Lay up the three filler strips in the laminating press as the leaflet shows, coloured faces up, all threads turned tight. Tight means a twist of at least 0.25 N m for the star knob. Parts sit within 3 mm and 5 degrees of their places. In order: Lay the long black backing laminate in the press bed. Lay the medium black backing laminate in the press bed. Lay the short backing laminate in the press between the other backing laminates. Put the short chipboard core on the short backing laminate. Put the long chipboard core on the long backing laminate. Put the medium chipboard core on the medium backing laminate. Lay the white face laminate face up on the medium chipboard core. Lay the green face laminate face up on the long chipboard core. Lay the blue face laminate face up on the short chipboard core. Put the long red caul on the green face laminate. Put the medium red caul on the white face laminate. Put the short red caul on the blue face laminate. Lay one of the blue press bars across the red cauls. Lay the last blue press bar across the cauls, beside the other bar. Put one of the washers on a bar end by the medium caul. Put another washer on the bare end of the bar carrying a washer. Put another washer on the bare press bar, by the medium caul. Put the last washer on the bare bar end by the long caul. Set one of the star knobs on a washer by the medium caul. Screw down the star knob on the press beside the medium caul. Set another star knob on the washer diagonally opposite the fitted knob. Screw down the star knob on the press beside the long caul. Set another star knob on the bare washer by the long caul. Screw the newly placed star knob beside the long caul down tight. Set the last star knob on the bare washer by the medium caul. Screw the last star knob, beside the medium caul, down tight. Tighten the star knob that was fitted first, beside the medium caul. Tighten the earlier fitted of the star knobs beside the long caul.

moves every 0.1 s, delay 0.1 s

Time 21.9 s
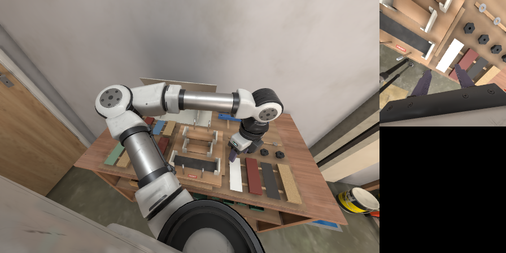C546 R551607313500600500588500547057e461551321

R556522490500527499500
R555525490500528499500
R553527490500527499500
R547526492500524499500
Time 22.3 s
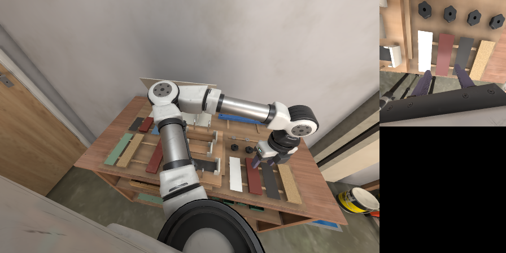C546 R575618309500600500600500508057e488557333

R539523493500521499500
R528518495500516499500
R517513497501510499500
R508507499501505500500
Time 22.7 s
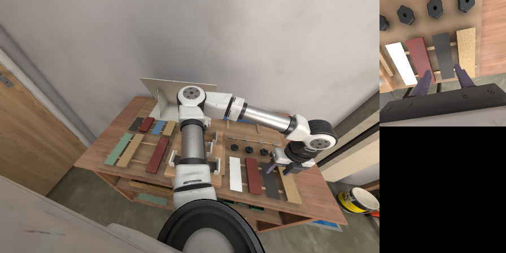C546 R588626307500600500599500483057e502562336

hold
hold
hold
hold
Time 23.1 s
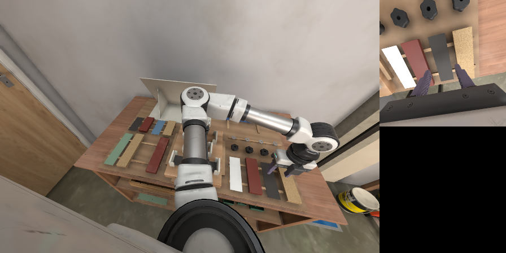C546 R588626307500600500598500481057e503562336

R500509501
R500518501
R500523501
R500524501
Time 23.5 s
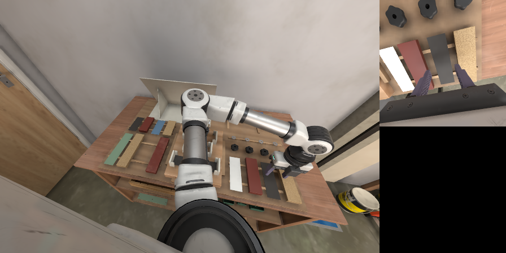C546 R588633307500600500598500481057e504565336

R500522500
R500520500
R500515500
R500510500
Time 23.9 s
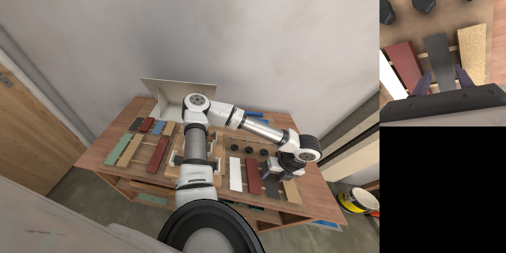C546 R588641307500600500598500482057e504569337

R500505500
hold
hold
R500500500500499500489
hold
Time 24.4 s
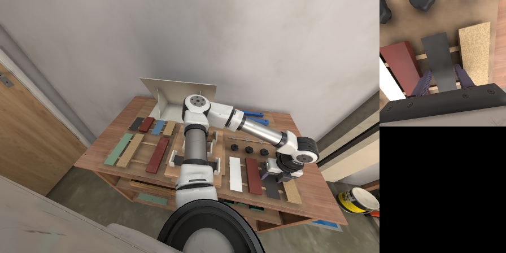C546 R588643308500600500598500482057e505570337

hold
hold
hold
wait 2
R500492500
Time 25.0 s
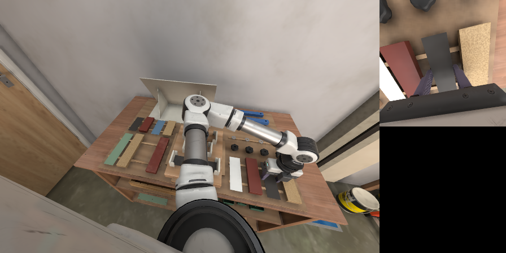C546 R588643308500600500598500482050e505570337

R499482500
R494473504499496500500
R487468509499490500500
R473471520500482500500
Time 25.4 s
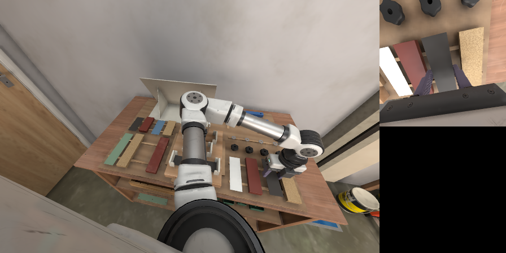C546 R585632309500600499599499489050e500564336

R461477529500476501500
R455483534500473501500e445494489
R453487535500472500500e446494484
R453490535500472500500e448494481
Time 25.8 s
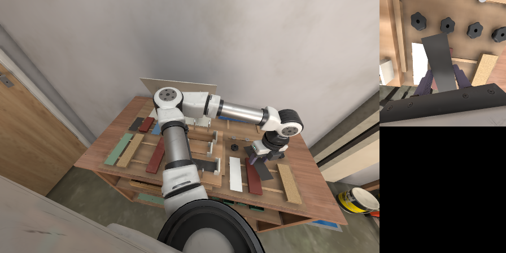C546 R567624323501600500596499528050e477560330

R452490535500472501500
R452492536500473501500
R452494536500473501500
R452496536500472500500
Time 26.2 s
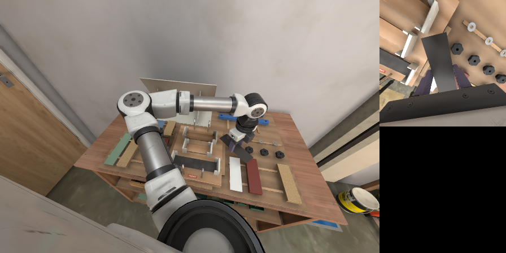C546 R545620338500600499576500565050e457558320

R452497536500472500500
R452500536500473501500
R454502535500473501500
R458505531501476500500
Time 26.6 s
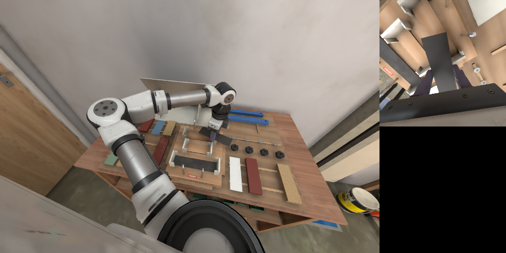C546 R524620353500600499542501591050e445558311

R465508526501480500500
R476510518500485501500
R487510510500490501500
R494506504
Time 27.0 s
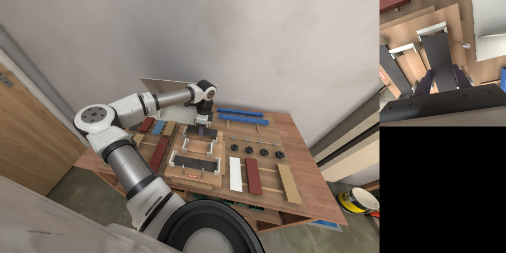C546 R513624361500600499520501598050e441559307

R498502501
R500500500500500500500
hold
R500501500
R500504499500499500500
R500508498501498500500
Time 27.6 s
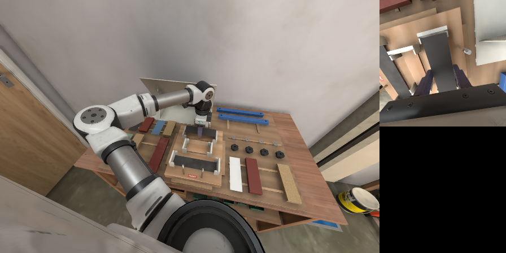C546 R512625362500600499519501598050e441560307

R500512498
R500515499
R500516500
R500515500
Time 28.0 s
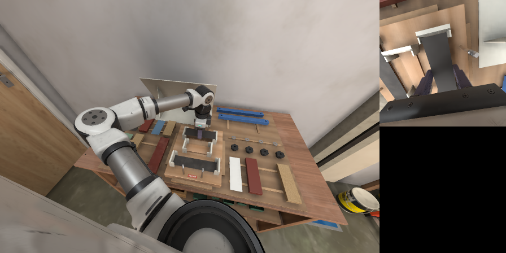C546 R512630361500600500517500599050e441563307

R500512500
R500508500
R500504500
hold
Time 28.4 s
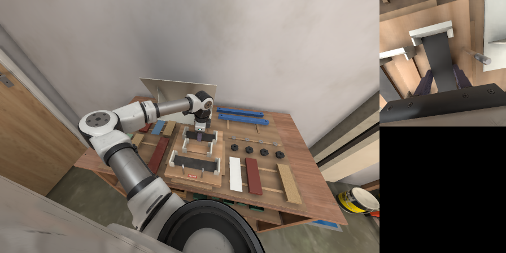C546 R512635361500600500517500599050e441564308

hold
R500500500
R500500500500500500513
hold
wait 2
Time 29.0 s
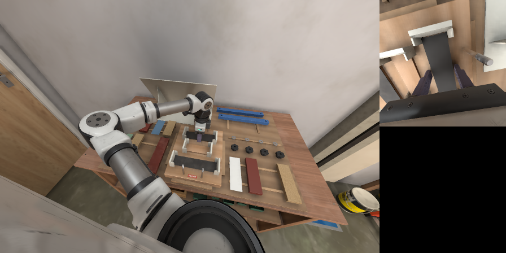C546 R512635361500600500517500599063e441564308

hold
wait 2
R500488500499500499500
R498475500499499499495
R488468500500495500500
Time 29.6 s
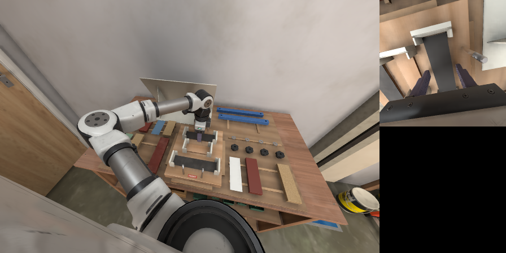C546 R512630361501600500517500599063e440562307

R475467500500489500500
R457475502499481500500
R442486505499475500500
R436493508500473501500
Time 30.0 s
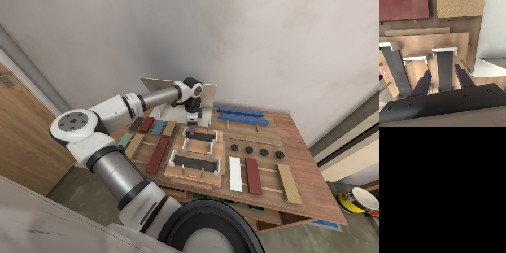C546 R494619362501600499490501600058e433556296

R436494510500473501500
R437496513500473500500
R437497516500473500500
R437499519500473501500
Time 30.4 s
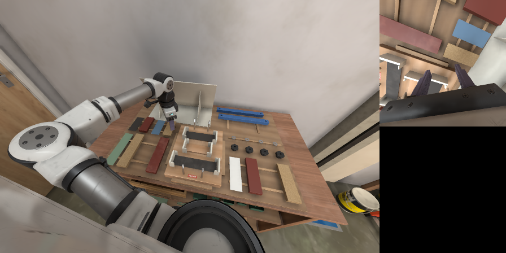C546 R466617367501600500451501587058e427556286

R438500521500473501500
R439502523500473501500
R440503525500473501500
R442506527500474501500
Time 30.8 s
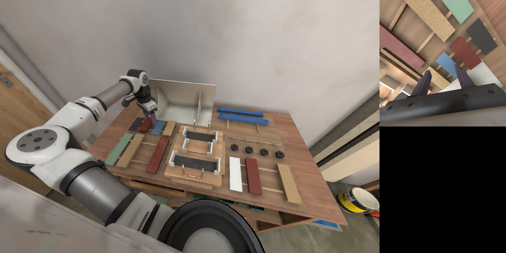C546 R439617376501600499420501560058e428557287

R444509529500474501500
R450513529500476501500
R459517526501479501500
R474518518501484501500
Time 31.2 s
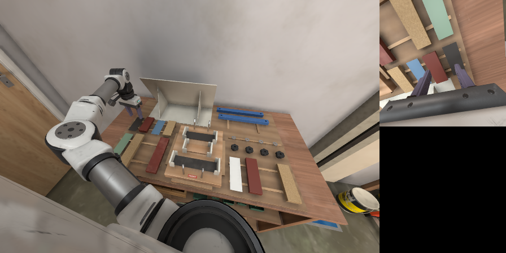C546 R417623387501600499404502527058e434564299

R487516510500490501500
R496510505500495501500
hold
hold
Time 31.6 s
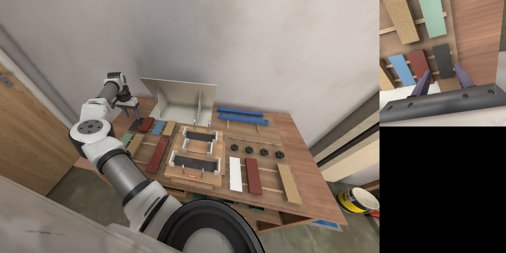C546 R413627389501600499402501517058e436567303

hold
R499508501501501501505
R498516500
R498522500501501500500
